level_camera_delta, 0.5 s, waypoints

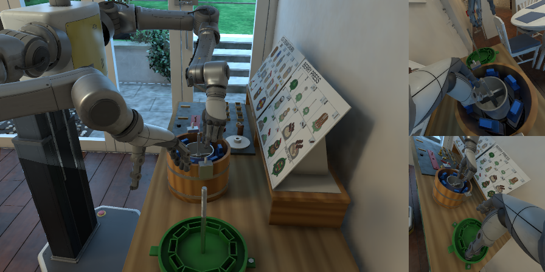R -100 407 542, 0 100 0, 78 0 63, 104, tips 9 -10 133, 25 112 135, 6 113 135, -11 113 131. L 13 495 825, -19 98 -9, -19 5 98, 6, tips 16 -35 134, 17 -67 135, 7 -47 79, -11 -43 71. Base. Camera 1463, 1 50 87, 100 -2 0

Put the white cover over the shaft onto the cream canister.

R499500500t500500500i500500500m500500500r500500500 L518430533501504501522t497515500i499486500m500500500r500500500 B500500500
